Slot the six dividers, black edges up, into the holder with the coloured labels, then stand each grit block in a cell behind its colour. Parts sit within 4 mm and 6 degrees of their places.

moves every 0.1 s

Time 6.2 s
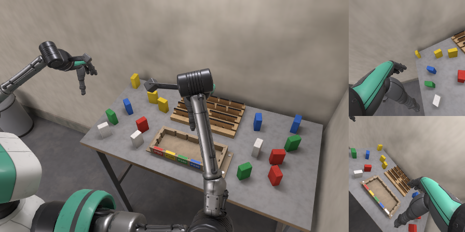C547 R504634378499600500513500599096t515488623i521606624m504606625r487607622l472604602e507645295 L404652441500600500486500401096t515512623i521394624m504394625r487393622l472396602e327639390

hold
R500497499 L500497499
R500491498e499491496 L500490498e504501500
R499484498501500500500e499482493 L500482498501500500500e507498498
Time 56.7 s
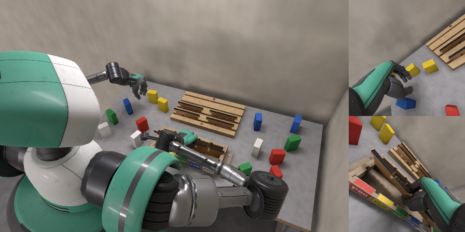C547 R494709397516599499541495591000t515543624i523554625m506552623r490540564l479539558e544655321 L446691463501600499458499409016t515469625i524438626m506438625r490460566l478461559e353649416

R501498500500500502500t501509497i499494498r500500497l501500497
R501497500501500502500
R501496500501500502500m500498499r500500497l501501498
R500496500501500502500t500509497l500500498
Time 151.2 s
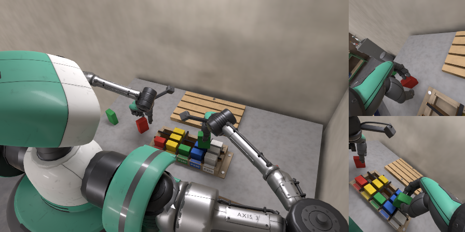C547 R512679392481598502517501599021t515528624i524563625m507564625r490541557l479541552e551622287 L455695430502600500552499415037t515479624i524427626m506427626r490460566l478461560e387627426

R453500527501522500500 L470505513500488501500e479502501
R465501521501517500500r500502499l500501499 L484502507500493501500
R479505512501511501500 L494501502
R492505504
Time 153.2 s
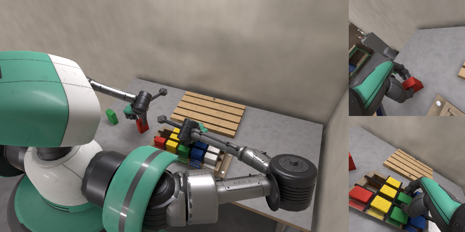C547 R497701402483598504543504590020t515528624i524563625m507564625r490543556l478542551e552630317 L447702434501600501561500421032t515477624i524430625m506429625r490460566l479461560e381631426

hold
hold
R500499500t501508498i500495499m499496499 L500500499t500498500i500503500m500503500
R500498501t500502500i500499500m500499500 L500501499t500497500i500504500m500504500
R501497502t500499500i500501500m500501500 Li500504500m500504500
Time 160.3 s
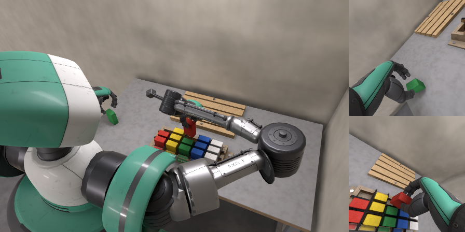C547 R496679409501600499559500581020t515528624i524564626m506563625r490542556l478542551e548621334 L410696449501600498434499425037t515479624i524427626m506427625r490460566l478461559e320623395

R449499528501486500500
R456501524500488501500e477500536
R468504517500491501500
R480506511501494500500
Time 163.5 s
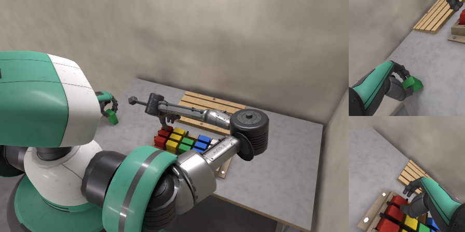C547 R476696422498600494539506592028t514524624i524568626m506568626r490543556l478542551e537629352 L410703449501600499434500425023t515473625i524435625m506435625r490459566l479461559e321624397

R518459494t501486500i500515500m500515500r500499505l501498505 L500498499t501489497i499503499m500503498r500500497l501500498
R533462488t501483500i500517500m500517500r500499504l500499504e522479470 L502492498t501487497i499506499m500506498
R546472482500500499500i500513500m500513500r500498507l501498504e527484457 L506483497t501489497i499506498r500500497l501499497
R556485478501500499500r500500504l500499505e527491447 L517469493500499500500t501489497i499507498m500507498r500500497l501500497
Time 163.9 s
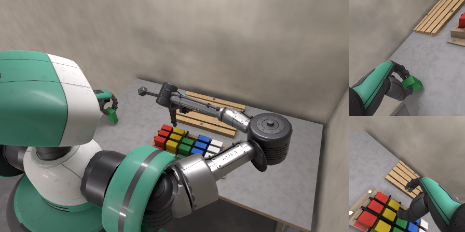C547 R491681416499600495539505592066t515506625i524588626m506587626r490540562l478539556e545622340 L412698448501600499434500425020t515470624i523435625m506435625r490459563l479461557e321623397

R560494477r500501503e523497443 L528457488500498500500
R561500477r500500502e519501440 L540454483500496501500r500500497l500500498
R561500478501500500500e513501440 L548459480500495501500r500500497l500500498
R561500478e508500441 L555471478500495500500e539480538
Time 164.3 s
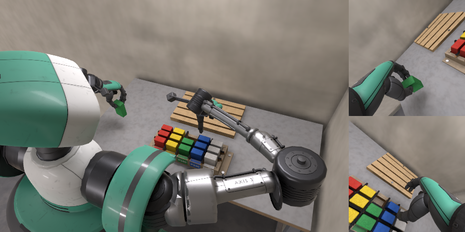C547 R513680408499600496539504592069t515505624i524589626m506589626r490541565l478539559e553621315 L425683442500600499438500422020t515470624i523435625m507435625r490460560l479461554e327619404

R561500477501500499500r500500501e503501444 L558483476500495500500r500499497l500499498e549481540
R561500477e499501449 L559492475500495500500e558485538
R561501477501500499500 L559498474499495500500e564488535
R561500478 L559500474499495499500r500499498l500499499
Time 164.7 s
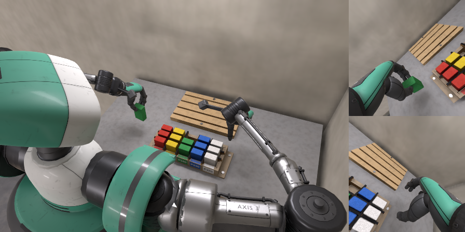C547 R542681397500600498539502592069t515505624i524589626m506589626r490541566l478539559e552622294 L452678430500600499444499417020t515470624i523435625m507435625r490459557l479460552e350612420

R561502478501500499500 L559500475500495499500
R557503479 L559499475500495500500e573496514
R550504481501501499500 L559499474500495500500e573498507
R536504486 L559499474500495500500e571500500
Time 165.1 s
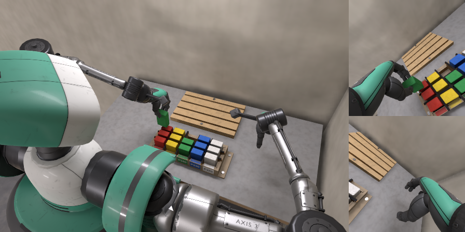C547 R564682388501600499540501592069t515505624i524589626m506589626r490541566l478539559e549622282 L476678419500600499451499413020t515470624i523435625m507435625r490458556l478459551e380611425

R522504491 L557501474500495500500e567503494
R510500497 L554499477501495499500
L547501479501496499500
L534504484500497499500
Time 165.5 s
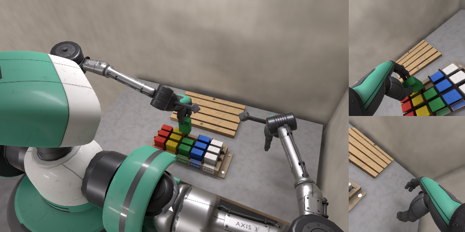C547 R568683387501600499540501592069t515505624i524589626m506589626r490541566l478539559e549623280 L497679409500600499456499410020t515470624i523435625m507435625r490458556l478459551e405613421

L521506490
L510504496
hold
hold
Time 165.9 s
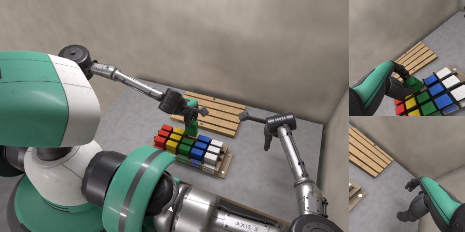C547 R568683387501600499540500592069t515505624i524589626m506589626r490541566l478539559e549623280 L501680408500600499457499410020t515470624i523435625m507435625r490458556l478459551e412615419

L499500500
L499501500
L498504501501500499500
L497509501502501497500e498501501
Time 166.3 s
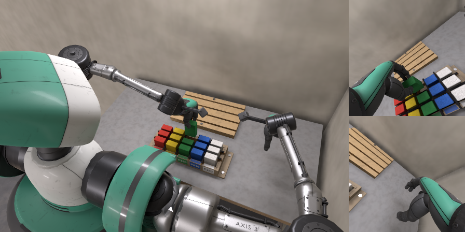C547 R568683387501600499540500592069t515505624i524589626m506589626r490541566l478539559e549623280 L500681408502600500457500410020t515470624i523435625m507435625r490458556l478459551e411615419

L498514500
L499517500
L499519500
L500519500
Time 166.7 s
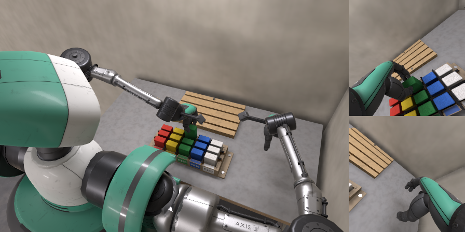C547 R568683387501600499540500592069t515505624i524589626m506589626r490541566l478539559e549623280 L500689408503600501456502410020t515470624i523435625m507435625r490458556l478459551e411618419

L501524502496500502500
L501528504493500503500e503514499
L501525504494500502500
L500517502i500505499r499499500l500499499
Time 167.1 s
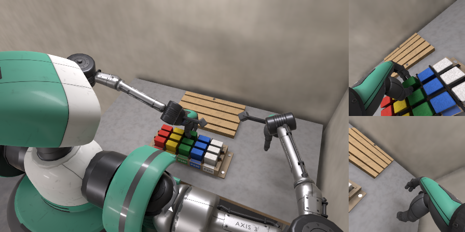C547 R568683387501600499540500592069t515505624i524589626m506589626r490541566l478539559e549623280 L500699409500600493456494410020t515470624i523435625m507435625r490458556l478459551e412623419

L500509500
hold
L499502500500500501500
hold
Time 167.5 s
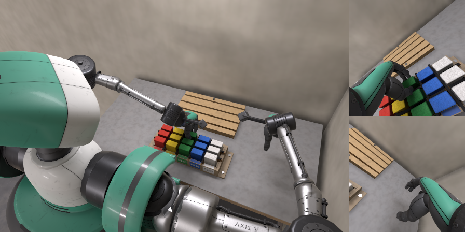C547 R567683387501600499540500592069t515505624i524589626m506589626r490541566l478539559e549623280 L500700409500600493456494410020t515471624i524435625m507436625r489457556l478458551e412624419

hold
L500501501t501491498i500503499m499505498
Lt500497500i500501500m500502500
L500499502t500501500i500499500m500499500
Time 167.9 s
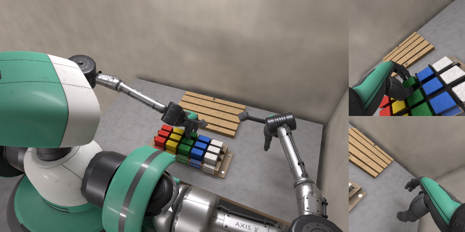C547 R568683387501600499540500592069t515505624i524589626m506589626r490541566l478539559e549623280 L500700409500600493456494410021t515471624i524435625m506436625r489457556l478458551e412624419

L501496503t500501500i500498500m500498500
L500488503t500501500i500498500m500498500
L497478503t500502500i500497500m500497500
L488465508t500505499i500494500m500494500r500501501l500501501e483479507
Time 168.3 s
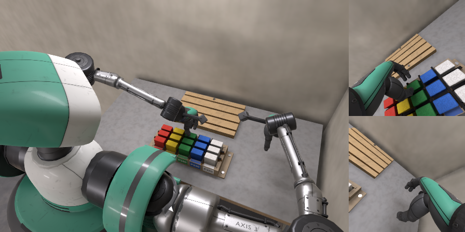C547 R568683387501600499540500592069t515505624i524589626m506589626r490541566l478539559e549623280 L500694410500600493456494410026t515474625i524432625m507432625r489457556l478458551e411622419

L476457515501500500500t500511500i500489500m500489500r500501504e471473510
L460463525t500515500i500485500m500485500l501502505e454475513
L448476531502500500500t500518500i500483500m500483500r500501507l501501503
L441491535502500500500l501501506
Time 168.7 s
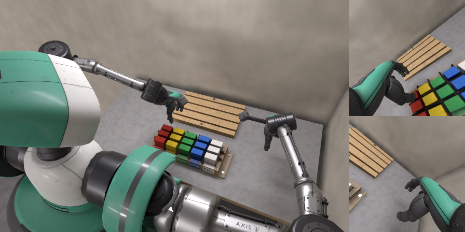C547 R568683387501600499540500592069t515505624i524589626m506589626r490541566l478539559e549623280 L486681419500600496456496410056t515488625i524417625m507418625r490459561l478460554e394613424

L440498536502500500500r500501505e435496504
L443502534r500500502l501501504e437500499
L449504531502500500500r500500502l500500502e445500494
Re500499499 L462505523l500500501e459503494
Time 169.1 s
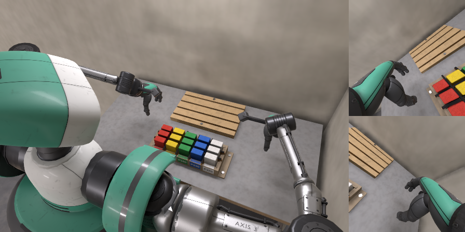C547 R568682387501600499540501592069t515505624i524589626m506589626r490541566l478539559e549623280 L461682436501600499456499410070t515496624i524411625m507411625r490459566l478461559e369613425

L476502515
L488506505
hold
hold
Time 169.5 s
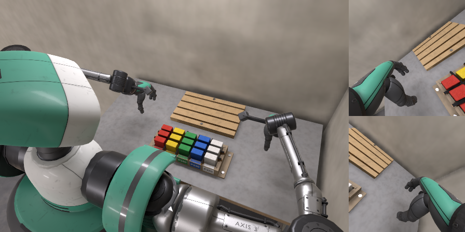C547 R568683387501600499540500592069t515505624i524589626m506589626r490541566l478539559e549623280 L457683438501600499456499410070t515496624i524411625m507411625r490459566l478461559e362613424

hold
hold
hold
hold
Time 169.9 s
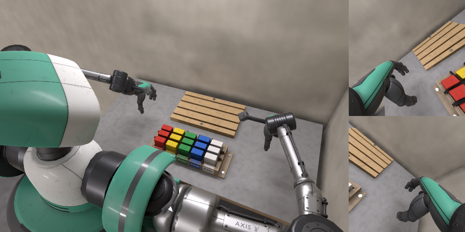C547 R568683387501600499540500592069t515505624i524589626m506589626r490541566l478539559e549623280 L457683438501600499456499410070t515496624i524411625m507411625r490459566l478461559e362613424

hold
hold
hold
hold
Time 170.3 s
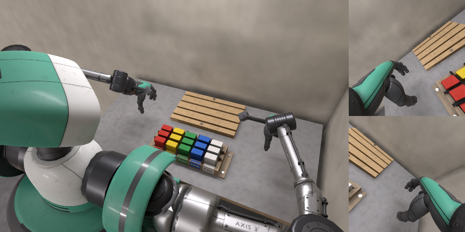C547 R568683387501600499540500592069t515505624i524589626m506589626r490541566l478539559e549623280 L457683438501600499456499410070t515496624i524411625m507411625r490459566l478461559e362613424

done
